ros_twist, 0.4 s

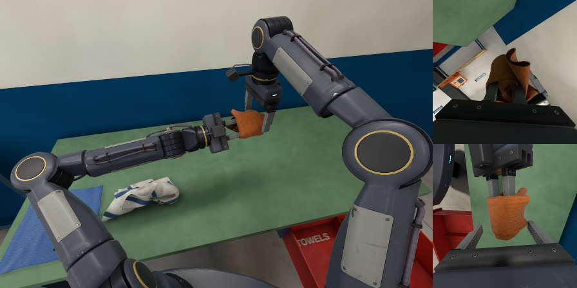R 530 -27 1150, 0 0 -100, 87 49 0, 100. L 511 4 1125, 49 -87 1, 65 37 66, 28. Base. Camera 53 15 1501, 69 12 -71, 17 -99 0

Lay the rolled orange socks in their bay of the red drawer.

right_twist: {linear: {x: -0.008, y: 0.013, z: -0.084}, angular: {x: 0.00, y: 0.00, z: 0.00}}
right_gripper: {position: 0.100}
left_twist: {linear: {x: 0.000, y: -0.001, z: 0.000}, angular: {x: 0.00, y: 0.00, z: 0.00}}
left_gripper: {position: 0.028}
cmd_vel: {linear: {x: 0.000, y: 0.000}, angular: {z: 0.000}}
